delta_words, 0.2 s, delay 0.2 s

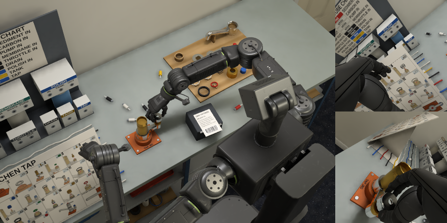R -32 1477 948, 0 100 0, -89 0 -46, 29, tips 13 18 104, 20 59 105, 5 60 105, -9 36 47, -18 35 43. L -227 1296 665, 0 100 0, 65 0 -76, 81, tips 13 10 103, 18 -89 104, 3 -90 105, -11 -90 102, -24 -88 86. Base. Camera 1597, 0 83 55, 100 -1 0

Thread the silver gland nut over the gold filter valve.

R right 0 close 15t501515496i498492498m501493498r500500500l500500500 L right 0 tipaway 0 B500500500
